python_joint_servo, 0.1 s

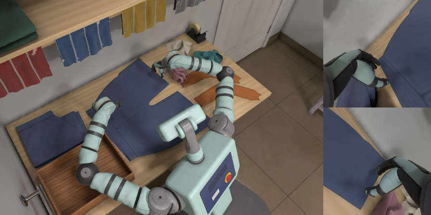R joints 84 87 -37 105 103 -96 73, 629 -332 890, 0 0 -100, 100 -7 0, 48, tips 13 9 105, 18 70 106, 3 70 105. L joints 115 50 -63 89 98 -101 89, 674 63 899, 0 0 -100, -99 11 0, 40, tips 13 -12 105, 18 -66 106, 4 -65 105. Torso joints 60. Base. Camera -19 450 2052, 35 -44 -83, -77 -64 2
right.servo_j([1.471, 1.517, -0.647, 1.826, 1.794, -1.674, 1.274])
right.gripper.move(0.048)
right.move_thumb(0.013, 0.009, 0.105)
right.move_index(0.018, 0.070, 0.106)
right.move_middle(0.003, 0.070, 0.105)
left.servo_j([2.009, 0.876, -1.105, 1.559, 1.715, -1.761, 1.559])
left.gripper.move(0.040)
left.move_thumb(0.013, -0.012, 0.105)
left.move_index(0.018, -0.066, 0.106)
left.move_middle(0.004, -0.065, 0.105)
torso.move(0.060)
base.move(0.000, 0.000, 0.000)

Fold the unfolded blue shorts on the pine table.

right.servo_j([1.521, 1.404, -0.669, 1.667, 1.738, -1.693, 1.196])
right.gripper.move(0.049)
left.servo_j([1.997, 0.845, -1.097, 1.488, 1.682, -1.730, 1.493])
left.gripper.move(0.025)
left.move_thumb(0.013, -0.020, 0.103)
left.move_index(0.018, -0.059, 0.105)
left.move_middle(0.004, -0.062, 0.105)
